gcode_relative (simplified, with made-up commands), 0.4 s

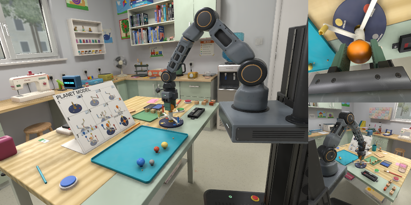R 447 -154 103, 0 0 -100, -46 -89 0, 44. Base. Camera 349 844 437, 18 -94 -28, -98 -17 -8

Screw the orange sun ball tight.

G91 G1 X-0.3 Y0.0 Z-0.1 A0.1 B0.0 C-47.1 S34.6
